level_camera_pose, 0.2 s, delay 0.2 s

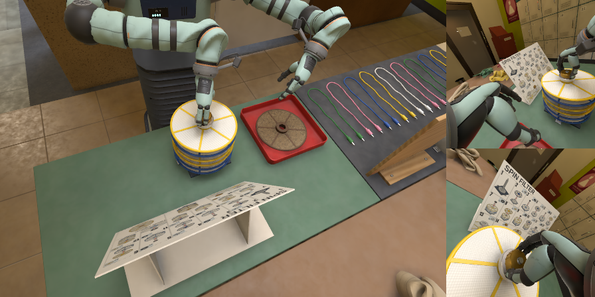R -3 565 466, 0 100 0, -16 0 -99, 35, tips 13 17 104, 19 63 105, 4 65 105. L 214 516 546, -50 86 4, 7 0 100, 42, tips 13 -2 104, 13 -77 106, 6 -36 62. Base. Camera 772, 7 84 53, 100 -9 0
R499641367500600500484500401035t500500500i500500500m500500500 L554629387450586504507500600042t500500500i500500500m500500500 B500500500

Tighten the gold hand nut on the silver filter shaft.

R499641367500600500483500401019t500528491i498480494m499487496 L553629387450587504507500600042m500499499
